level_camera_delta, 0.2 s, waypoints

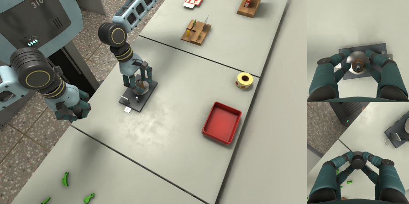R -277 516 237, 0 100 0, 95 0 31, 18, tips 20 -16 131, 19 18 132, -19 15 131, -19 -16 131. L -89 603 385, 30 93 -22, -60 0 -80, 32, tips 19 24 131, 19 -25 131, -19 -25 131, -19 25 131. Base. Camera 658, -7 89 45, 100 8 0

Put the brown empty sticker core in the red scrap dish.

R500500500500500500486t499515493i500473487m500476487r500525487 L499500500500500500493t500497500i500503500m500503500r500497500 B500500500
